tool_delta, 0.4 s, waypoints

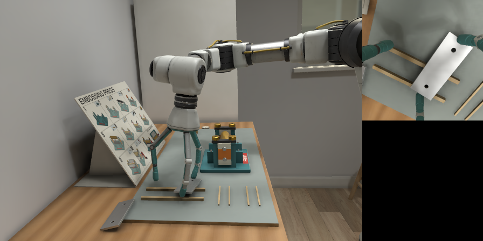R -32 347 773, -16 99 -3, 96 15 -25, 118, tips 0 -59 200, 62 31 199, -62 29 199. Base. Camera 379, -1 23 97, 100 6 0

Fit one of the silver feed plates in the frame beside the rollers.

R500500501500499500495t500491500i495505500m506508500 B500500500
